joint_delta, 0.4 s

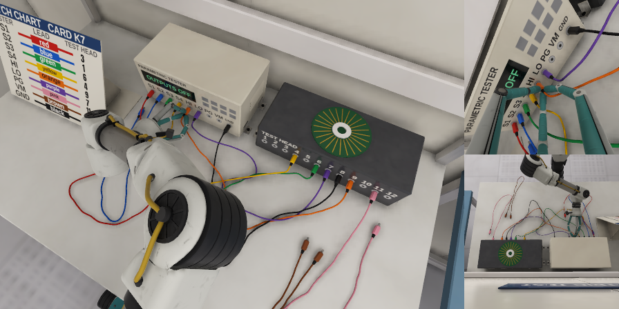R joints 118 6 -118 95 -134 69 108, 733 73 58, 86 -1 -51, -51 0 -86, 6, tips 0 -9 198, 8 7 199, -5 7 199. Torso joints 254. Base. Camera 386 -288 724, 40 21 -89, 47 -88 0

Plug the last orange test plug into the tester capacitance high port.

R496499499482495490492494t500505498i487490495m512490495 B500500500
